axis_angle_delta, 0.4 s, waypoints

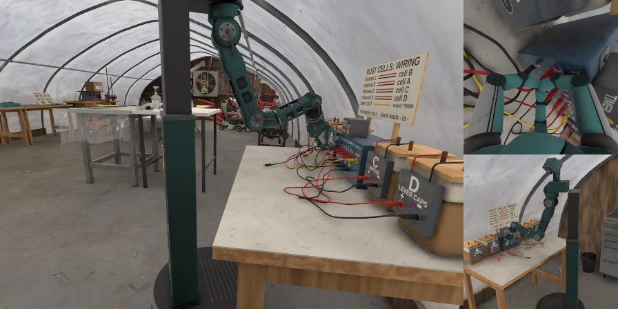R 566 -101 99, 51 -42 -75, 0 -87 49, 1, tips 0 -11 137, 4 2 133, -10 6 137. Base. Camera -206 -926 327, 31 92 -25, 95 -32 2

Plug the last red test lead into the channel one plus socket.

position: 0.3 -0.3 0.0; rotation: -0.33 -0.94 -0.02 0.9; gripper: 0.0; thumb: 0.0 0.9 -0.6; index: -0.6 -0.4 -0.4; middle: 1.2 -0.7 -0.9
base: 0.0 0.0 0.0
